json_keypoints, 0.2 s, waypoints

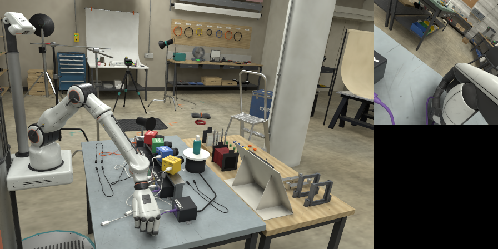R 483 -542 2, 0 0 -100, 3 -100 0, 0, tips 25 59 154, 27 74 156, 9 64 89, -14 61 80, -31 59 72. Base. Camera 189 -1509 836, 38 87 -31, 92 -38 8
{"arm": {"points": [483.0, -541.7, 121.8, 482.4, -531.6, 1.8, 483.0, -551.6, 1.7], "thumb": [24.7, 59.0, 154.2], "index": [26.8, 73.6, 155.9], "middle": [9.4, 64.1, 88.8], "ring": [-14.0, 61.0, 79.7], "little": [-30.9, 59.2, 72.2]}, "base": [0.0, 0.0, 0.000]}

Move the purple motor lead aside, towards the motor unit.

{"arm": {"points": [483.0, -541.9, 121.7, 482.5, -531.8, 1.7, 483.0, -551.8, 1.7], "thumb": [25.2, 57.0, 151.7], "index": [26.9, 76.1, 152.4], "middle": [8.9, 61.6, 97.8], "ring": [-14.0, 58.0, 88.7], "little": [-29.9, 56.7, 79.7]}, "base": [0.0, 0.1, 0.000]}
